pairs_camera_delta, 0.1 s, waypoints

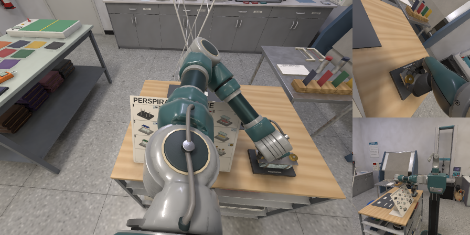R 353 151 606, 1 64 77, 87 -39 31, 20, tips 14 27 124, 25 62 125, 6 63 124, -10 43 56, -22 42 51. Base. Head -86 50. Camera 639, 0 -64 -77

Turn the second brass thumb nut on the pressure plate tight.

position x=+1 y=-2 z=+1 rotation rx=+0.0 ry=+0.0 rz=-0.3 grip=-15 thumb thumb_x=+8 thumb_y=+32 thumb_z=-12 index index_x=-4 index_y=-16 index_z=-6 middle middle_x=+0 middle_y=-12 middle_z=-5 ring ring_x=+0 ring_y=+0 ring_z=+0 little little_x=+1 little_y=-1 little_z=+1 | base forward=+0 left=+0 turn_left=+0.0 | head pan=+0.1 tilt=+0.0
